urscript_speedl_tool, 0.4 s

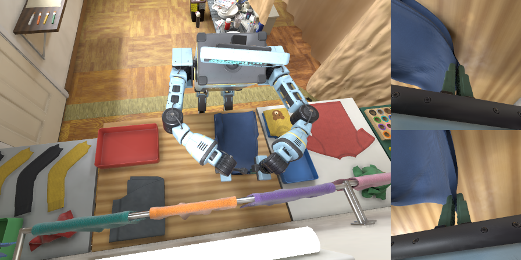R 169 952 219, 13 99 9, 6 8 -99, 6. L 319 954 225, -15 99 7, 5 8 -100, 5. Base. Camera 1835, 2 90 43, 100 -2 0

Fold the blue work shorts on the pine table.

speedl(in_tool([0.007, -0.075, -0.072, -0.11, -0.01, -0.04]), a=5) # right
rq_move(243) # right
speedl(in_tool([-0.014, -0.082, -0.075, -0.11, 0.00, -0.02]), a=5) # left
rq_move(255) # left
set_base([0.000, 0.000, 0.000])
